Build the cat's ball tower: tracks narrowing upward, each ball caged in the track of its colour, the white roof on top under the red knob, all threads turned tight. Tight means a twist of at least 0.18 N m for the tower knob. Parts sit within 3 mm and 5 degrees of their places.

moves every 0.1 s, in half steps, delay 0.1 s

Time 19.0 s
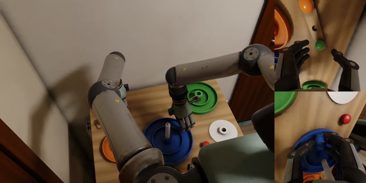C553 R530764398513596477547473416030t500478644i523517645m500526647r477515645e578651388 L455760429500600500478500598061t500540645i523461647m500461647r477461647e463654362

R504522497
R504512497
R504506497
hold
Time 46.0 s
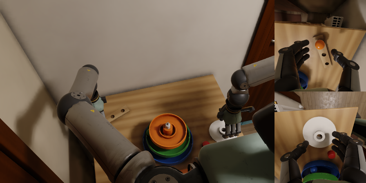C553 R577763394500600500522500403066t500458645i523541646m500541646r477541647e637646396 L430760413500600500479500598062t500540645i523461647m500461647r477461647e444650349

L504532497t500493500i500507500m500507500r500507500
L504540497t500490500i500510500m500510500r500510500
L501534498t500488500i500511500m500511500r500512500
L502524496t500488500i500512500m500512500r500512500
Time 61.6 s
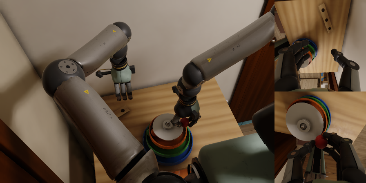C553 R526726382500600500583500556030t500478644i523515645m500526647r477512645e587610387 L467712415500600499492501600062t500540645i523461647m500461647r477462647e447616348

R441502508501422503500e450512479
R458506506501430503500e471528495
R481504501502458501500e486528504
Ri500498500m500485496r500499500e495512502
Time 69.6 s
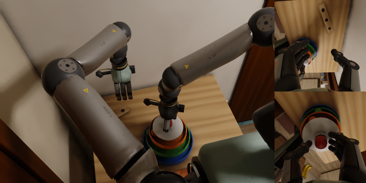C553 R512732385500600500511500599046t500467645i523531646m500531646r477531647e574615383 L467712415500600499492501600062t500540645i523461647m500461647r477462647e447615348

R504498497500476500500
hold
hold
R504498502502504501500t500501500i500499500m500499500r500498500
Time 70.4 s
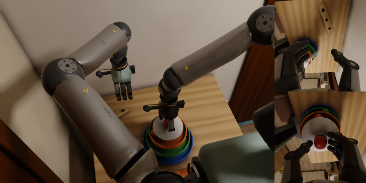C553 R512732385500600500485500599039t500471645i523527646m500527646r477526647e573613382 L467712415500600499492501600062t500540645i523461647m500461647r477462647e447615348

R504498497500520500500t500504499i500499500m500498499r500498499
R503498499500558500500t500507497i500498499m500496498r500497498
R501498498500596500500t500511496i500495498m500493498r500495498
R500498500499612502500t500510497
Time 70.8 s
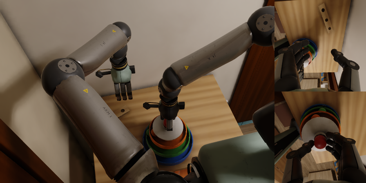C553 R512732385500600500499500600032t500475645i523524647m500525646r477522646e574615383 L467712415500600499492501600062t500540645i523461647m500461647r477462647e447615348

R502498501499614502500i500496500m500492499r500497500
R503498504500616500500t500509498
R503498504500620500500t500510497i500498500r500498500
R503498504500618500500t500511497m500492498r500498500
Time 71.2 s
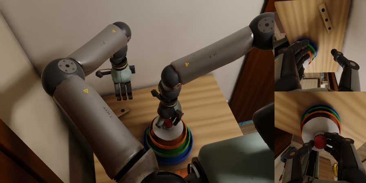C553 R512732385500600500574500568030t500476644i523519645m500524646r477518645e577623387 L467712415500600499492501600062t500540645i523461647m500461647r477462647e447615348

R504498505500616500500i500498500m500491498r500498500
R506498506500618500500
R506500506500618500500i500499500
R507500504500616500500e502514501
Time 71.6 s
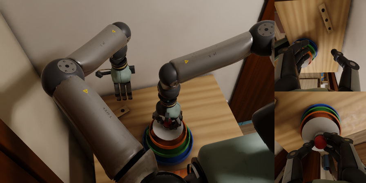C553 R511732385500600500597500475030t500477644i523517645m500524647r477515645e580631390 L467712415500600499492501600062t500540645i523461647m500461647r477462647e447615348

R509498505500614500500t500511497i500499500m500489498r500499500e502500501
R510498503500618500500e500498500
R510500503500616500500e498496499
R509500500500616500500e500506500
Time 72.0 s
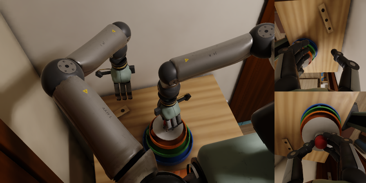C553 R511732385500600500551500414030t500478644i523516645m500525647r477515645e580633390 L467712415500600499492501600062t500540645i523461647m500461647r477462647e447615348

R510498499500616500500e498500499
R511500497500616500500t500509497m500487497e500502500
R509500496498618499500e498502499
R509500496498618499500e498502499
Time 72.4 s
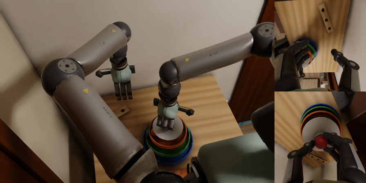C553 R512732386500600500456500410030t500479644i523516645m500526648r477514645e581633390 L467712415500600499492501600062t500540645i523461647m500461647r477462647e447615348

R507500495500616500500e498502499
R507500495500616500500e495498497
R505498496498614499500e497504501
R505500496498616499500i500499499m500486496e497504501
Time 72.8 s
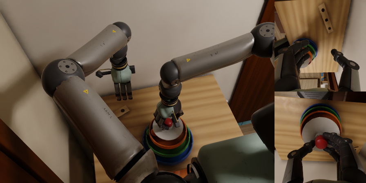C553 R512732386500600500403500478030t500479644i523516645m500526648r477514645e581633390 L467712415500600499492501600062t500540645i523461647m500461647r477462647e447615348

R503500495500618500500e495500497
R502498496500616500500e496502498
R502498496500608500500
R503500499500568500500
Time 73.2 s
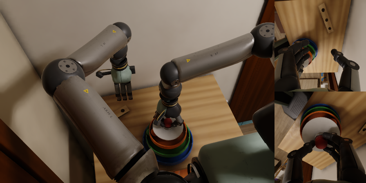C553 R513732385500600500421500561029t500478644i523515645m500526647r477514645e581633390 L467712415500600499492501600062t500540645i523461647m500461647r477462647e447615348

hold
Ri500501500
R503498499500500500500
hold
Rt500507498m500490498
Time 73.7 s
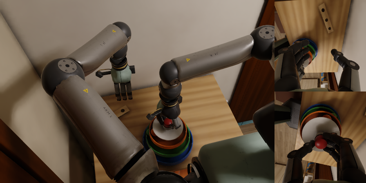C553 R512732385500600500442500582029t500478645i523516645m500525647r477514645e581636391 L467712415500600499492501600062t500540645i523461647m500461647r477462647e447615348

R503498499500496500500t500502499m500497499
R503498499500494500500t500499500m500501500
R503500499500496500500r500501500
R503500499500488500500i500501500m500501500r500502500e495490497
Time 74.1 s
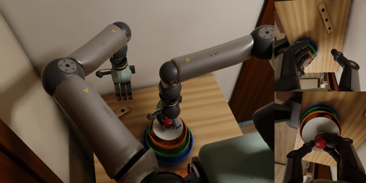C553 R512732385500600500440500580032t500476645i523516645m500526647r477514645e581636391 L467712415500600499492501600062t500540645i523461647m500461647r477462647e447615348

R503498499500448500500t500499500i500502500m500501500
R504498500500404500500t500497500i500504500m500503500r500504500
R503498499502384501500t500493500i500509501m500506500r500510501
R503498499502384501500t500491500i500512501m500507499r500513501e490462490
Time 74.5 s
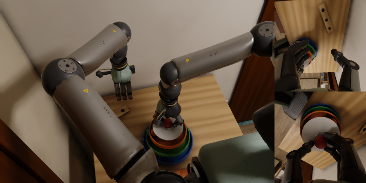C553 R513733386500600500409500542036t500474645i523519645m500528647r477517645e580632390 L467712415500600499492501600062t500540645i523461647m500461647r477462647e447615348

R503498499500384500500t500494500i500510501m500504499r500512501
R503498499500382500500i500507501m500501500
R501498498500382500500m500499500e483468486
R503498499502384501500m500498500
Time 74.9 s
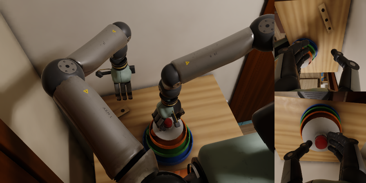C553 R512733386500600500410500456048t500468645i523530646m500533647r477530646e578624388 L467712415500600499492501600062t500540645i523461647m500461647r477462647e447615348

R503498499502382501500e479464479
R501498498502382501500
R499496497502384501500
R501498498500388500500e484486487
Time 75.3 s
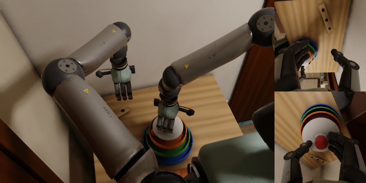C553 R512732386500600500477500403046t500468645i523530646m500532647r477530646e574616384 L467712415500600499492501600062t500540645i523461647m500461647r477462647e447615348

R501498498500388500500e493502496
R501498498502388501500e499508502
R502498496502388501500e499508502
R502498496502388501500e496500498
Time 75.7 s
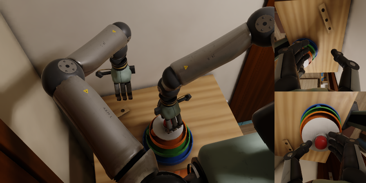C553 R512732386500600500558500419046t500468645i523530646m500532647r477530646e573614382 L467712415500600499492501600062t500540645i523461647m500461647r477462647e447615348

R502500496502390501500e496500498
R503498495503390499500e499506502
R503498495502390501500e500512504
R504498497500386500500e498502499
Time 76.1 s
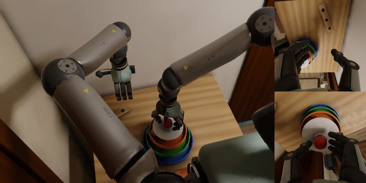C553 R512732385500600500598500478046t500468645i523530646m500532647r477530646e573614382 L467712415500600499492501600062t500540645i523461647m500461647r477462647e447615348

R504498497500388500500e496500498
R504498497502390501500e498500499
R505498496502390501500e499504502
R505498496502388501500e496502498
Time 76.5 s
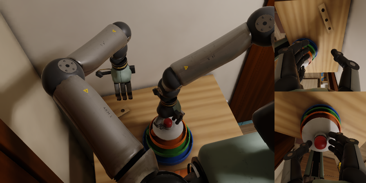C553 R512732385500600500574500568046t500468645i523530646m500532647r477530646e573614382 L467712415500600499492501600062t500540645i523461647m500461647r477462647e447615348

R504500497500406500500
R504500497500448500500
R504496497502486501500
hold
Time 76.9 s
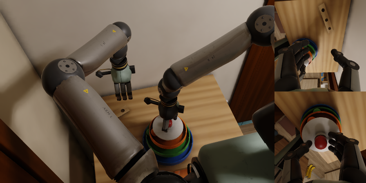C553 R512733385500600500528500596046t500468645i523530646m500532647r477530646e572612381 L467712415500600499492501600062t500540645i523461647m500461647r477462647e447615348

R503498499
Rt500503500i500498500m500497500r500498500
R503500499500504500500t500506500i500494500m500494500r500494500e502514508
R503500499500506500500t500510500i500491500m500491500r500491500e505520512
R503498499500506500500t500511500i500489500m500489500r500489500e506518510
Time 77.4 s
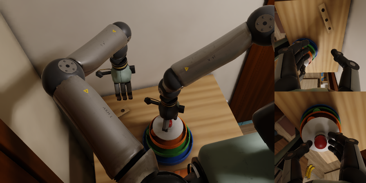C553 R512733385500600500529500596042t500469645i523529646m500529647r477529646e573613381 L467712415500600499492501600062t500540645i523461647m500461647r477462647e447615348

R504498497500506500500t500502500i500499500m500499500r500500501e505514507
R504498497500510500500t500504499i500500499m500498499r500500499e506520510
R504500497500530500500t500508497i500500499m500496498r500499499e512530516
R503500499500570500500t500511496i500497499m500494498r500496499
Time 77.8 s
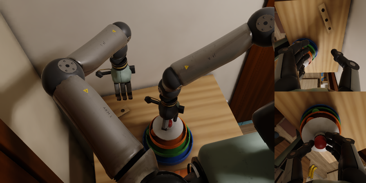C553 R512732385500600500533500594033t500475645i523522646m500525647r477522647e574616383 L467712415500600499492501600062t500540645i523461647m500461647r477462647e447615348

R502498501500602500500m500494498r500497499
R504498502500614500500t500511496i500496499m500491498r500496499
R504498502500616500500t500510497
R505498503500616500500
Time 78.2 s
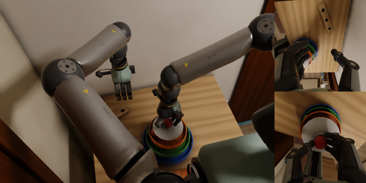C553 R512733385500600500585500552030t500477644i523520645m500525646r477519645e577624387 L467712415500600499492501600062t500540645i523461647m500461647r477462647e447615348

R505498503499614502500i500498500e509530509
R505498503499616502500t500511497
R508498502500616500500
R508498502498616499500r500499500e502510501
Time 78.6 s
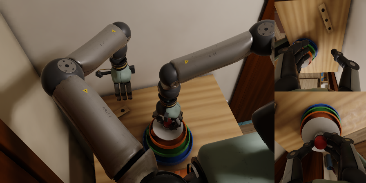C553 R511733385500600500595500468030t500477644i523517645m500525646r477517645e580631390 L467712415500600499492501600062t500540645i523461647m500461647r477462647e447615348

R508498502498616499500e498502499
R509498500500616500500m500491498e502506501
R509498500500616500500e498502499
R510498499500616500500i500499500m500489498r500499500e498498499
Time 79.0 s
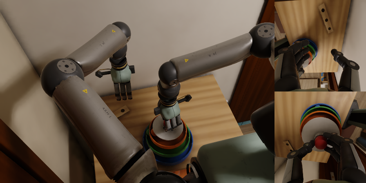C553 R511733386500600500546500411030t500477645i523517645m500525647r477517645e580633390 L467712415500600499492501600062t500540645i523461647m500461647r477462647e447615348

R510498499500618500500e500502500
R509498496498618499500e496500498
R509498496498614499500t500510497i500499500m500487497r500499500e496504498
R507498495500614500500e498500499
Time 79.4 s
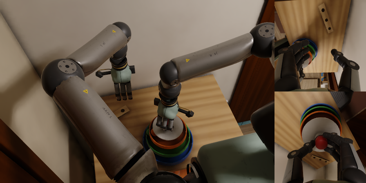C553 R512733386500600500450500413030t500479644i523516645m500526647r477516645e581633390 L467712415500600499492501600062t500540645i523461647m500461647r477462647e447615348

R506498494500614500500e496500498
R505498496500616500500e497502501
R505498496500614500500e497502501
R503500495498616499500i500499500m500485496e495504497
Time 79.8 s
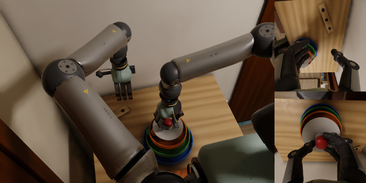C553 R513733386500600500402500481030t500479645i523515645m500527647r477515645e581633390 L467712415500600499492501600062t500540645i523461647m500461647r477462647e447615348

R502498496498614499500e496500498
R502498496500616500500e501506503
R503498499500600500500
R503498499500554500500
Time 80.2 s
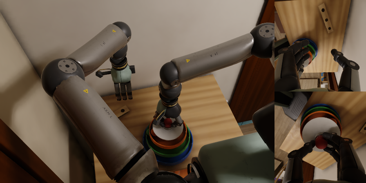C553 R513733385500600500416500555029t500479645i523515645m500526647r477515645e581634390 L467712415500600499492501600062t500540645i523461647m500461647r477462647e447615348

hold
hold
R504498500500496500500t500508497m500488497
R504498500500494500500t500504499m500495499
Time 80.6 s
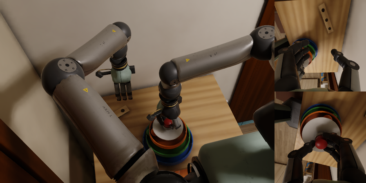C553 R512733385500600500440500580029t500479645i523515645m500526647r477515645e581636391 L467712415500600499492501600062t500540645i523461647m500461647r477462647e447615348

R504498500500494500500t500499500m500501500
R504498500502486501500i500501500r500501500
R504498500502446501500t500499500i500502500m500501500r500502500
R504498500500406500500m500501500e492468493
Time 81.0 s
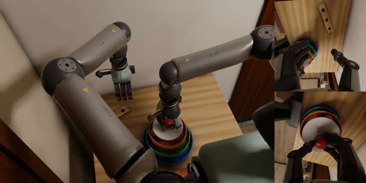C553 R513733385500600500436500577032t500477645i523515645m500527647r477515645e581636391 L467712415500600499492501600062t500540645i523461647m500461647r477462647e447615348

R504498500500388500500t500498500i500503500m500502500r500503500
R503498499500382500500t500494500i500508501m500506500r500508501
R503496499500384500500t500491499i500514500m500509499r500512501
R503498499502384501500t500492500i500511501m500506499r500511501e484464487
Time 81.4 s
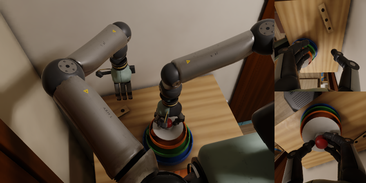C553 R513733386500600500402500520035t500476645i523519645m500529647r477518645e580629389 L467712415500600499492501600062t500540645i523461647m500461647r477462647e447615348

R502498501502384501500t500495500m500501499r500508501
R502498501500384500500m500498500
R500498500500384500500m500497500e481464480
R500498500502386501500m500497500
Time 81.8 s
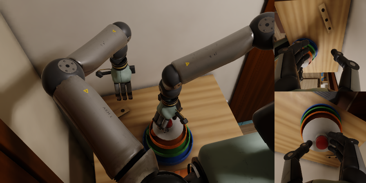C553 R513733386500600500422500437049t500468645i523530646m500535646r477529646e577621386 L467712415500600499492501600062t500540645i523461647m500461647r477462647e447615348

R501498498502386501500
R501498498502390501500m500498500e490492492
R501498498502390501500e497506501
R501498498500390500500e498514504
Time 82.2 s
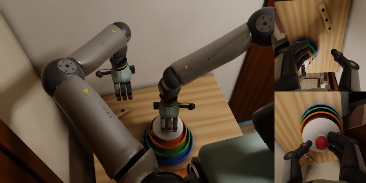C553 R512733386500600500497500400046t500468645i523530646m500532647r477530646e574615383 L467712415500600499492501600062t500540645i523461647m500461647r477462647e447615348

R501498498500390500500e498514504
R499498497502392501500e499508502
R500498496502388501500e497508501
R501498494502384501500e495500497
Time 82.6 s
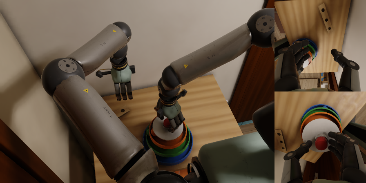C553 R512733386500600500579500438045t500468645i523530646m500531647r477530646e574616383 L467712415500600499492501600062t500540645i523461647m500461647r477462647e447615348

R503498495502386501500e496500498
R503498495503386499500e499508502
R505500496502386501500e499508502
R504498497500384500500e496500498
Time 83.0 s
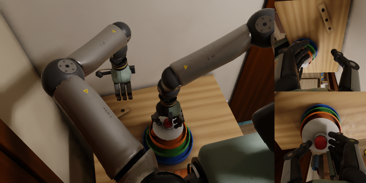C553 R511733385500600500598500521045t500468645i523530646m500531647r477530646e574616383 L467712415500600499492501600062t500540645i523461647m500461647r477462647e447615348

R504498497500386500500e496500498
R505498496502390501500e498500499
R505498496502388501500e497494496
R506498497502386501500
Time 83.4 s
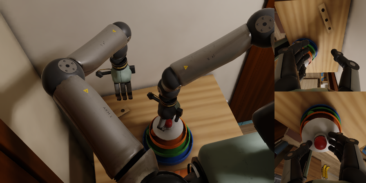C553 R512733385500600500548500588045t500468645i523530646m500531647r477530646e574616383 L467712415500600499492501600062t500540645i523461647m500461647r477462647e447615348

R505498496500412500500
R504498497500462500500
hold
hold
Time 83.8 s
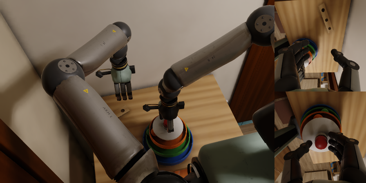C553 R512733385500600500490500599045t500468645i523530646m500531647r477530646e572612381 L467712415500600499492501600062t500540645i523461647m500461647r477462647e447615348

hold
hold
R504498497500502500500t500502500i500498500m500498500r500498500
R504498497500504500500t500506500i500495500m500494500r500495500
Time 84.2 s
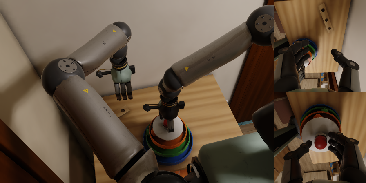C553 R512733385500600500490500599045t500468645i523530646m500531647r477530646e572612381 L467712415500600499492501600062t500540645i523461647m500461647r477462647e447615348

R504498497500506500500t500509500i500492500m500491500r500492500
R504498497500506500500t500511500i500490500m500489500r500489500
R503498499500510500500t500501500i500501500m500500499r500501500
R502500496500520500500t500502499i500501500m500499499r500502500
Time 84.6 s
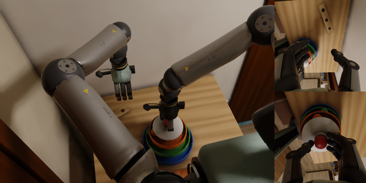C553 R512733385500600500494500600033t500475645i523523646m500526647r477523646e572612381 L467712415500600499492501600062t500540645i523461647m500461647r477462647e447615348

R502500496500558500500t500506497i500501499m500497498r500501499e515538522
R501498498500596500500t500507497i500498499r500498499
R502498501500614500500t500505498
R504498502500618500500t500505498m500495499
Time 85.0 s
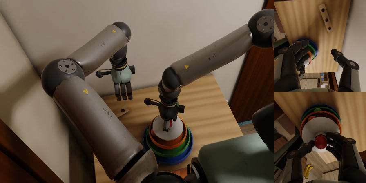C553 R512733385500600500535500594031t500477644i523523646m500526646r477523646e575618385 L467712415500600499492501600062t500540645i523461647m500461647r477462647e447615348

R504498502500618500500t500506498i500499500r500499500
R504498502500618500500t500507498i500498500r500499500
R504498502500620500500t500510497i500496499m500494499r500496499
R505498503500618500500e507534508
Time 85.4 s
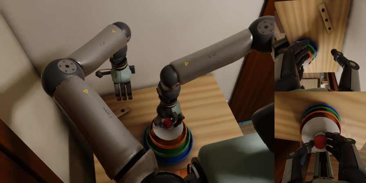C553 R512733385500600500595500533031t500476644i523522645m500525646r477522645e578627388 L467712415500600499492501600062t500540645i523461647m500461647r477462647e447615348

R507498504500618500500i500497500m500493499r500497500
R507498504500620500500t500510497r500498500
R508498502500618500500e504518502
R509498500500616500500t500510497i500499500m500492498e498496499
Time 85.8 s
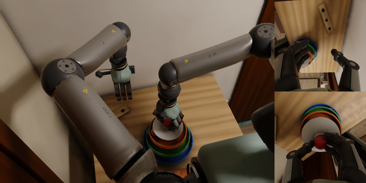C553 R511733385500600500590500456030t500477644i523519645m500525646r477519645e580634390 L467712415500600499492501600062t500540645i523461647m500461647r477462647e447615348

R509498500500616500500r500499500e496492498
R509500500498616499500i500499500m500491498e501502503
R510498499498618499500r500499500e498502499
R509498496500618500500e500504500
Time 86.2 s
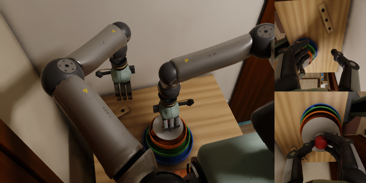C553 R512733386500600500512500401030t500477644i523518645m500525647r477518645e581634390 L467712415500600499492501600062t500540645i523461647m500461647r477462647e447615348

R507498495500616500500i500499500m500489498r500499500e500500500
R507500495499612502500t500509498e502502501
R506500494500610500500e496502498
R506498494498608499500e496504498
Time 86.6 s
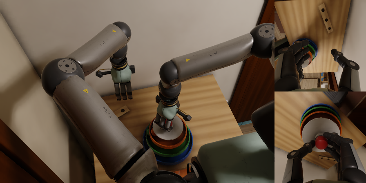C553 R512733386500600500439500420030t500479644i523517645m500526647r477517645e581634391 L467712415500600499492501600062t500540645i523461647m500461647r477462647e447615348

R503498495500574500500i500499500m500486497r500499500e495498497
R502500496500530500500
R502500501
hold
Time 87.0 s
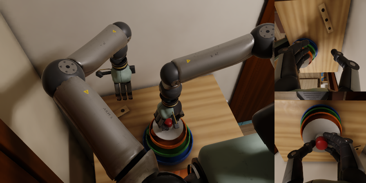C553 R513733385500600500404500473030t500479644i523516645m500527647r477517645e581634390 L467712415500600499492501600062t500540645i523461647m500461647r477462647e447615348

Rt500511496i500499499m500485496r500497499
R502500501500502500500t500519493i500495498m500481495r500493498
R502500501500504500500t500523490i500492497m500478493r500490497e495494497
R502500501502506501500e495488497
